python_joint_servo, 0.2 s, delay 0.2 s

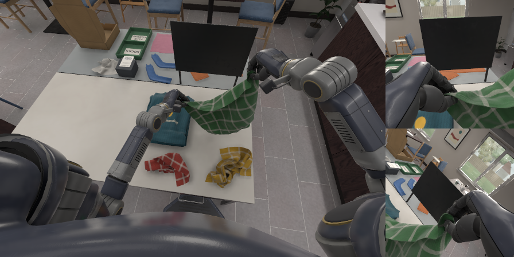R joints 57 61 -74 115 46 -60 23, 529 -131 1291, 34 17 -93, 83 41 37, 0, tips 15 46 121, 21 57 125, 4 57 124, -13 53 122, -28 55 109. L joints 88 10 -99 95 22 -28 28, 541 101 1088, 39 -55 -74, -92 -24 -30, 0, tips 15 -39 125, 21 -51 126, 4 -48 126, -12 -47 122, -28 -49 109. Torso joints 839. Base. Head 8 62. Camera 97 9 1681, 46 7 -88, 14 -99 0
right.servo_j([0.997, 1.058, -1.291, 2.000, 0.801, -1.042, 0.399])
right.gripper.move(0.000)
right.move_thumb(0.015, 0.046, 0.121)
right.move_index(0.021, 0.057, 0.125)
right.move_middle(0.004, 0.057, 0.124)
right.move_ring(-0.013, 0.053, 0.122)
right.move_little(-0.028, 0.055, 0.109)
left.servo_j([1.532, 0.172, -1.735, 1.651, 0.385, -0.485, 0.480])
left.gripper.move(0.000)
left.move_thumb(0.015, -0.039, 0.125)
left.move_index(0.021, -0.051, 0.126)
left.move_middle(0.004, -0.048, 0.126)
left.move_ring(-0.012, -0.047, 0.122)
left.move_little(-0.028, -0.049, 0.109)
torso.move(0.839)
base.move(0.000, 0.000, 0.000)
head.move(0.141, 1.081)

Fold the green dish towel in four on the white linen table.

right.servo_j([1.029, 0.989, -1.337, 2.009, 0.677, -1.061, 0.462])
right.move_thumb(0.017, 0.057, 0.116)
right.move_index(0.020, 0.048, 0.121)
right.move_middle(0.004, 0.055, 0.123)
left.servo_j([1.333, 0.263, -1.509, 1.821, 0.306, -0.751, 0.429])
left.move_thumb(0.018, -0.064, 0.114)
left.move_index(0.020, -0.038, 0.120)
left.move_middle(0.005, -0.042, 0.122)
